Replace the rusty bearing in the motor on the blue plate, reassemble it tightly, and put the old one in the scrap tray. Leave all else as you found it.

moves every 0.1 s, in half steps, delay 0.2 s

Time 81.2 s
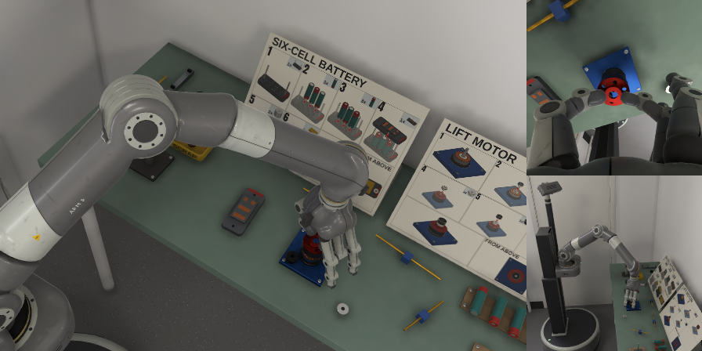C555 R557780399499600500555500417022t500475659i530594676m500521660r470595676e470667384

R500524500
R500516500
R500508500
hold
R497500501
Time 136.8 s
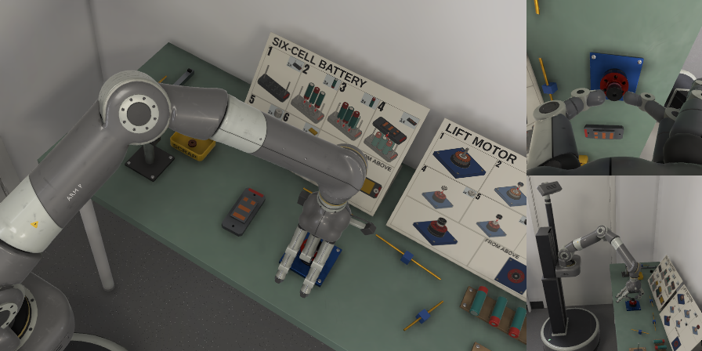C555 R557780399500600500466500406027t500474658i530625657m500525661r470622659e467671392

hold
R501500498
hold
hold
Rt500505500m500494499r500502498
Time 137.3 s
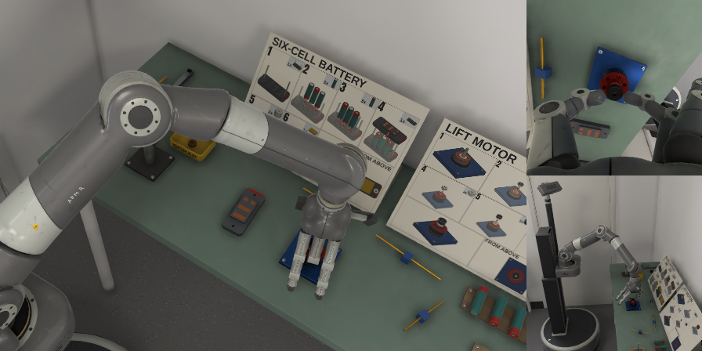C555 R557780399500600500477500403027t500474658i530625657m500525661r470622659e467671392

hold
Rm500494500
Rt500499500m500499500r500503497
Rt500503497i500498501m500493496r500502498
Rt500508495i500495504m500484491r500499501
Rt500513492i500493506m500477486r500495504
Ri500492506r500493505
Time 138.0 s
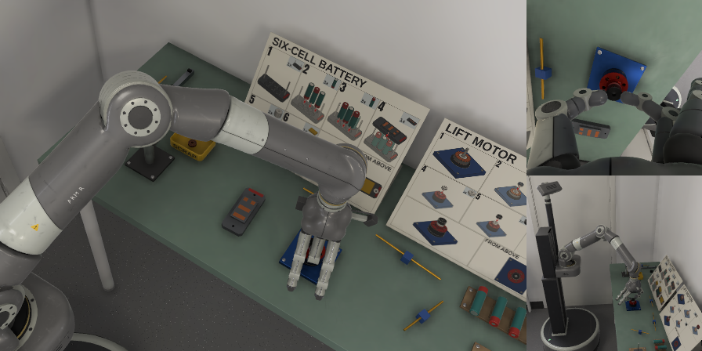C555 R557781399500600500477500403020t500477658i530622659m500520660r470620661e467671392

Rt500515492i500492506m500476486r500492506
Ri500492506r500492505
Ri500492505r500492505
Ri500492505r500493504
Ri500492505r500492504
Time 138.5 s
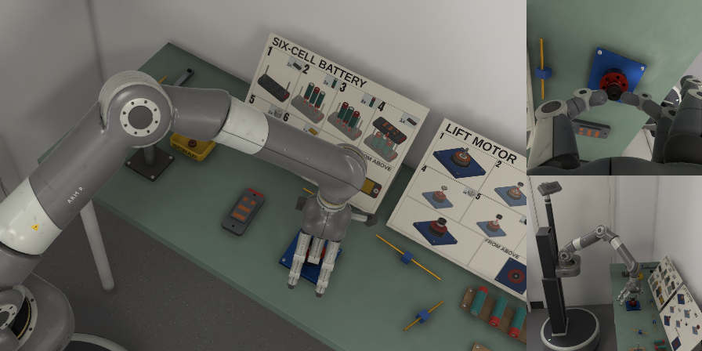C555 R557780399500600500477500403020t500477658i530610668m500520660r470608670e467671392

R500500500500504500500i500492505r500493504
R500500500500516500500i500492504r500493503
R500500500500532500500r500494503
R499500502500546500500i500496502
R499500502500548500500i500497501r500497501
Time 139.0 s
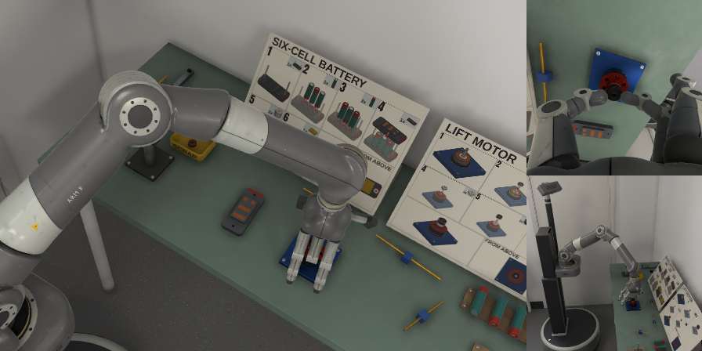C555 R557780399500600500465500406019t500477658i530598675m500520660r470597675e467672393

R499500502500536500500
R500502500500524500500
R500502500500520500500
R500500500500496500500
hold
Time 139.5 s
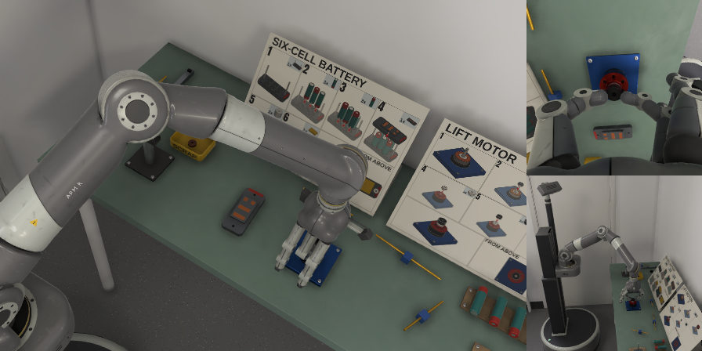C555 R557780399500600500438500422020t500477658i530595676m500520661r470594676e466674396

hold
hold
hold
R500500500500512500500
R500500500498528499500
R500500500498544499500
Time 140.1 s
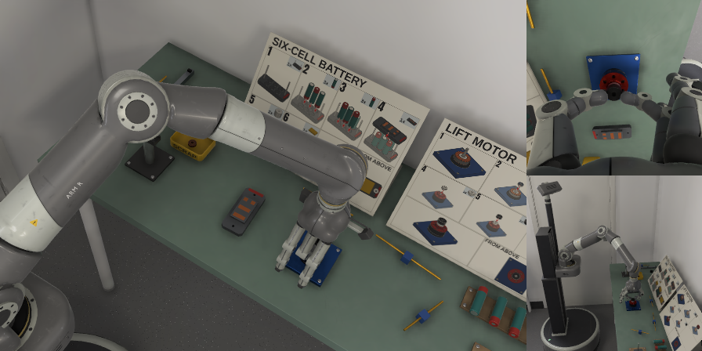C555 R557780399500600500439500421019t500477658i530595676m500520661r470594676e466674396

R499500502500554500500
R499502502500558500500
R500502500500560500500
R500502500500560500500
R500502500500560500500
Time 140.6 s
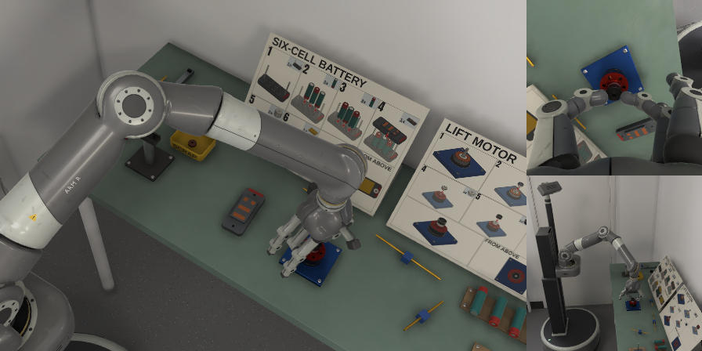C555 R557780399500600500406500465020t500477658i530595676m500520661r470594676e464678401

R502502501500560500500
R502502501500560500500
R501502503500560500500
R500502500500556500500
R501502498500534500500
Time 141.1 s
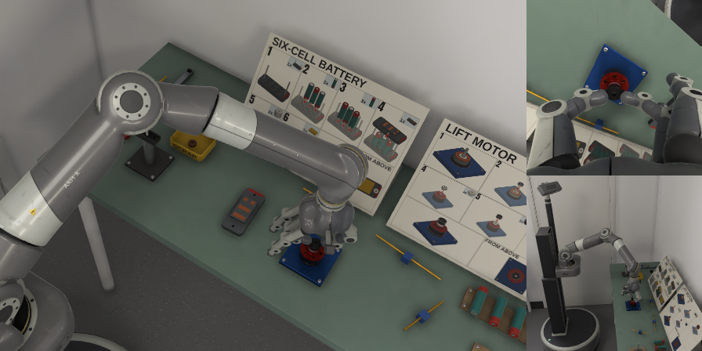C555 R557781399500600500401500516019t500477658i530595676m500520661r470594676e462684405

hold
R500502500500502500500
hold
Rt500511494m500481490
R500500500t500504498m500493497
R500498500t500499500m500501500
R501496498t500498500m500502500
R501490498t500496500m500504500
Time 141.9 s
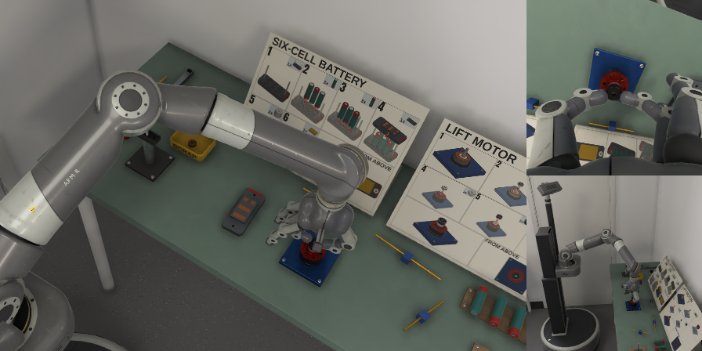C555 R557780399500600500405500531020t500477659i530595676m500520661r470594676e462685407

R500476500t500495500m500505500
R497462501500498500500t500489500i500514493m500511500r500514493
R490442497500492500500t500486505i500517491m500518509r500517491
R480428490500484500500t500483513i500516490m500514513r500520488
R460420481499466502500t500487515i500516489m500510512r500517488
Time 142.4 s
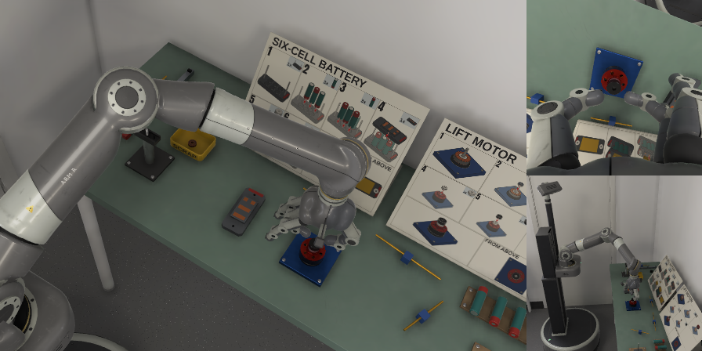C555 R556772399500600500404500528042t500467660i530606671m500532664r470605671e460680405

R443420475499452502500t500492510i500513491m500507507r500513491
R441428474499452502500i500509493r500508494
R449438476499456502500r500504497
R461454483499466502500i500503497
R472468488499478502500
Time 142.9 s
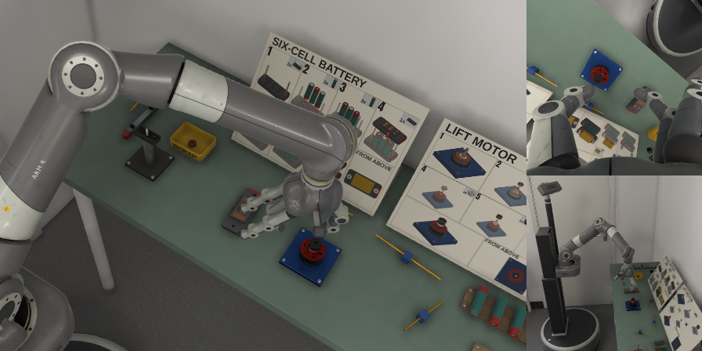C555 R543752393501600500401501490069t500453675i530622659m500546676r470624658e446660398

R487484494499488502500t500499500
Rt500499500
Rr500500499
hold
R498500499i500504496r500502498
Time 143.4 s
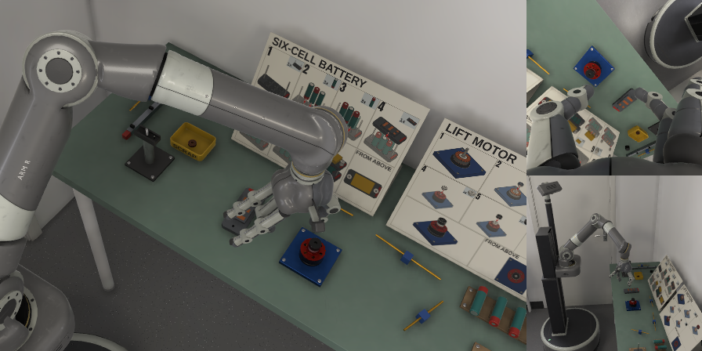C555 R539747391500600500402500479070t500452675i530622659m500546676r470624658e443655395

hold
hold
hold
hold
hold
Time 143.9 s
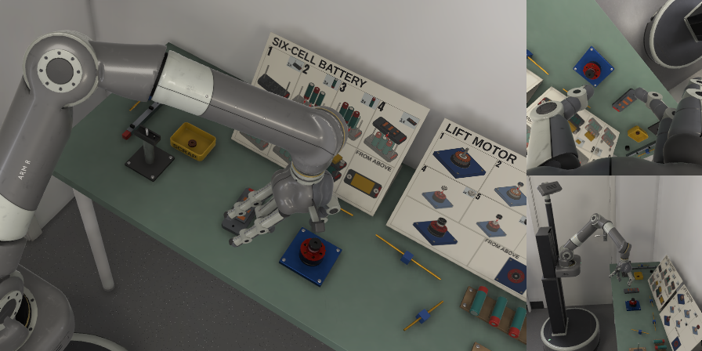C555 R539748391500600500402500479070t500452675i530622659m500546676r470623659e443655395

hold
hold
hold
hold
hold
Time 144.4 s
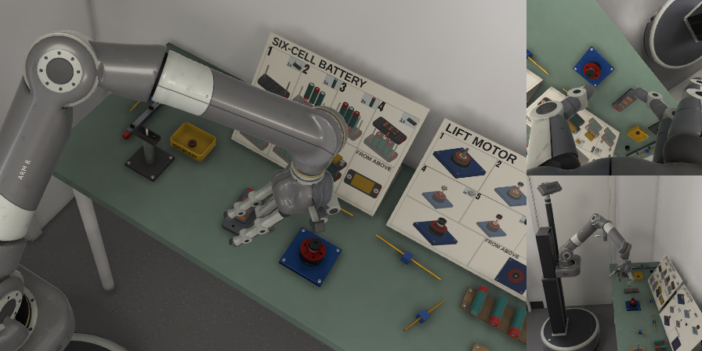C555 R539748391500600500402500479070t500452675i530622659m500546676r470623658e443655395

done
